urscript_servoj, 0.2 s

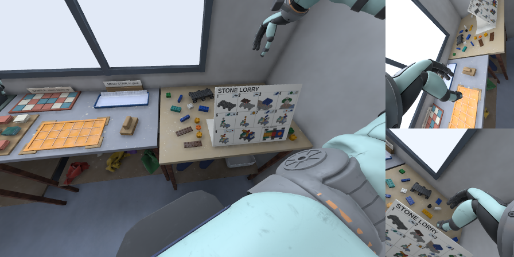R joints 28 119 -11 102 125 -80 63, 428 -475 416, -3 7 -100, 92 -39 -5, 45, tips 13 11 105, 18 68 106, 4 68 105. L joints 69 59 -18 79 134 -120 13, 539 282 387, 0 0 -100, -50 87 0, 41, tips 13 -12 105, 20 -66 106, 6 -66 106. Torso joints 282. Base. Head -28 49. Camera 105 -37 602, 52 -30 -80, -46 -89 4
servoj([0.4907, 2.0809, -0.1847, 1.7803, 2.1755, -1.4032, 1.1037]) # right
rq_move(113) # right
set_thumb([0.013, 0.011, 0.105]) # right
set_index([0.018, 0.068, 0.106]) # right
set_middle([0.004, 0.068, 0.105]) # right
servoj([1.1969, 1.0285, -0.3067, 1.3793, 2.3318, -2.0905, 0.2211]) # left
rq_move(125) # left
set_thumb([0.013, -0.012, 0.105]) # left
set_index([0.020, -0.066, 0.106]) # left
set_middle([0.006, -0.066, 0.106]) # left
set_torso([0.282])
set_base([0.000, 0.000, 0.0000])
set_head([-0.4804, 0.8538])

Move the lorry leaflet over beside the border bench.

servoj([0.7066, 1.9598, -0.3822, 1.6062, 2.2482, -1.6483, 1.0865]) # right
rq_move(112) # right
set_thumb([0.013, 0.010, 0.105]) # right
servoj([1.1962, 1.0274, -0.3071, 1.3780, 2.3301, -2.0905, 0.2198]) # left
set_index([0.020, -0.067, 0.106]) # left
set_base([0.000, 0.000, -0.0001])
